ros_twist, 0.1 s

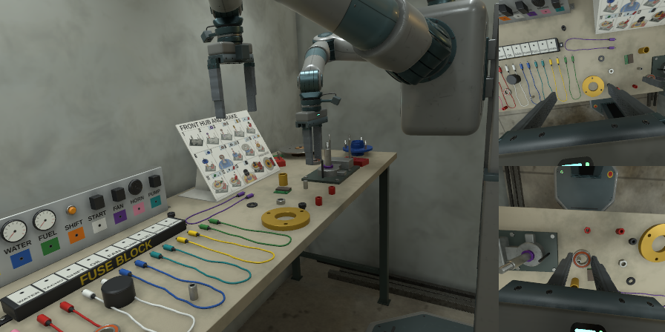R 423 -15 111, 0 0 -100, 11 99 0, 46. L 481 313 319, 0 0 -100, 0 -100 0, 128. Base. Camera -67 1048 394, 57 -79 -24, -82 -56 -9

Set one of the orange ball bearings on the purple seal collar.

right_twist: {linear: {x: 0.037, y: -0.217, z: 0.087}, angular: {x: 0.00, y: 0.00, z: 0.00}}
right_gripper: {position: 0.036}
left_twist: {linear: {x: 0.000, y: 0.000, z: 0.000}, angular: {x: 0.00, y: 0.00, z: 0.00}}
left_gripper: {position: 0.128}
cmd_vel: {linear: {x: 0.000, y: 0.000}, angular: {z: 0.00}}
